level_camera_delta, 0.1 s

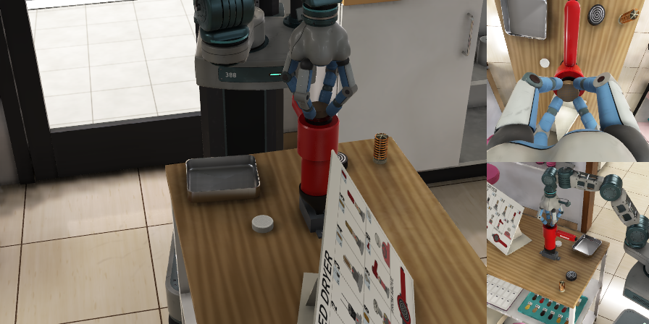R 116 644 1209, 0 100 0, 85 0 -52, 35, tips 0 -26 157, 27 0 157, 0 27 157, -27 0 157. Base. Camera 901, -1 53 84, 100 3 0

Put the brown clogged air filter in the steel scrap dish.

R477486515500501500485t500508496i487500495m500487495r514500495 B500500500
